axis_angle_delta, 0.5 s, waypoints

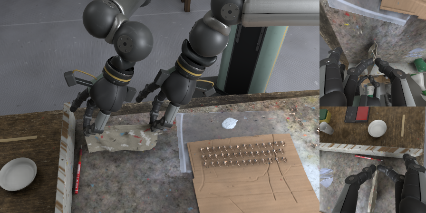R 760 -29 133, 51 -20 -84, -55 -83 -13, 1, tips 0 0 144, 23 77 146, 0 18 145, -23 89 140. L 646 71 128, 44 -24 -86, 64 76 12, 0, tips 0 14 146, 23 -78 145, 0 -3 148, -23 -78 145. Camera 1010 365 716, -52 -40 -75, -61 79 0

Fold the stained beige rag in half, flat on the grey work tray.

right position: -2.5 -2.6 -4.4; rotation: -0.65 0.50 -0.58 5.7; gripper: 0.0; thumb: 0.0 1.0 -0.5; index: 0.0 0.0 0.0; middle: 0.0 -1.2 -0.4; ring: 0.0 0.0 0.0
left position: -3.2 -3.3 -4.3; rotation: -0.67 0.57 -0.48 5.7; thumb: 0.0 -1.5 -0.6; index: 0.0 0.1 0.0; middle: 0.0 1.9 -1.0; ring: 0.0 0.0 0.0
